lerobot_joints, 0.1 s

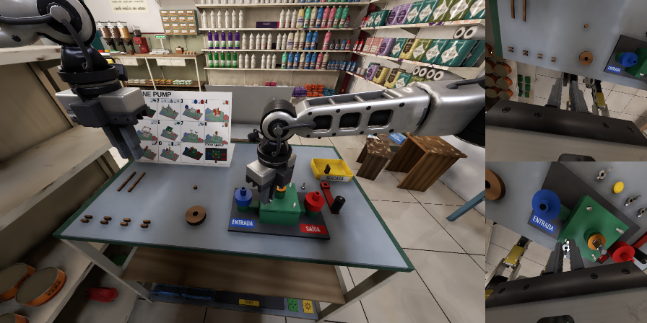R joints 104 30 -104 109 -81 80 40, 396 -82 123, 0 0 -100, 60 -80 0, 13. L joints 130 47 -112 104 -63 92 45, 412 211 262, 1 0 -100, -13 -99 0, 16. Torso joints 367. Base. Head -3 38. Camera 126 -4 452, 79 -4 -62, -5 -100 0
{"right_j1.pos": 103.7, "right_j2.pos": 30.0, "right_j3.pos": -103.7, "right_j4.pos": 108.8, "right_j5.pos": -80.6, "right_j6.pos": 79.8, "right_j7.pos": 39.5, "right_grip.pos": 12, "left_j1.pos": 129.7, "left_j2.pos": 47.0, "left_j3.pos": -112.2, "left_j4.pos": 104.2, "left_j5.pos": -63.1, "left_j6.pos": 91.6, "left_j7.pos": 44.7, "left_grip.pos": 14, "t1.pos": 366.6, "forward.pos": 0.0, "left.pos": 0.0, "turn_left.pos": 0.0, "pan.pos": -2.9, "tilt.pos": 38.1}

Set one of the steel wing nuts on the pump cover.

{"right_j1.pos": 103.5, "right_j2.pos": 29.8, "right_j3.pos": -103.8, "right_j4.pos": 108.4, "right_j5.pos": -80.7, "right_j6.pos": 79.7, "right_j7.pos": 39.4, "right_grip.pos": 0, "left_j1.pos": 129.7, "left_j2.pos": 47.0, "left_j3.pos": -112.2, "left_j4.pos": 104.2, "left_j5.pos": -63.1, "left_j6.pos": 91.6, "left_j7.pos": 44.6, "left_grip.pos": 14, "t1.pos": 366.5, "forward.pos": -0.2, "left.pos": 0.0, "turn_left.pos": 0.0, "pan.pos": -3.0, "tilt.pos": 38.0}
